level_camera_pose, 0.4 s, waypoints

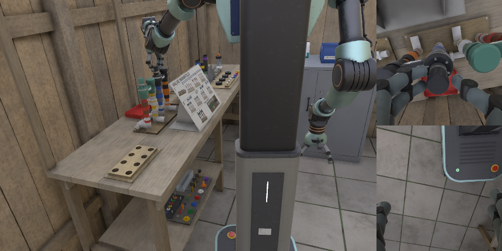R 491 701 1002, 0 100 0, -99 0 11, 126, tips 0 -75 146, 12 74 147, -12 74 147. L -215 358 1522, 0 100 0, -60 0 -80, 32, tips 0 25 146, 12 -24 146, -12 -24 147. Base. Camera 1451, -3 43 90, 100 8 0
R623675501500600500401500511126t500500500i500500500m500500500 L446590631500600500440500420032t500500500i500500500m500500500 B500500500

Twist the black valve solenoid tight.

L447590631500600500522500402031
